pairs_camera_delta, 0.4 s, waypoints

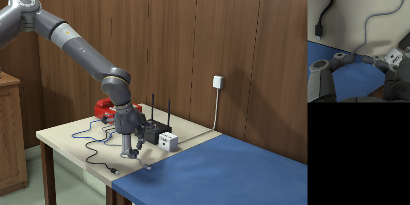R -56 175 1297, 24 87 44, 33 -50 80, 14, tips 0 -21 157, 30 122 159, 0 17 158, -30 124 158. Base. Camera 1409, 3 -95 -31

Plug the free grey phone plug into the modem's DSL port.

position x=+17 y=+36 z=+5 rotation rx=+0.3 ry=+15.2 rz=+18.6 grip=+3 thumb thumb_x=+0 thumb_y=+0 thumb_z=+0 index index_x=+0 index_y=+3 index_z=-2 middle middle_x=+0 middle_y=+2 middle_z=+2 ring ring_x=+0 ring_y=+1 ring_z=-1 | base forward=+0 left=+0 turn_left=+0.0
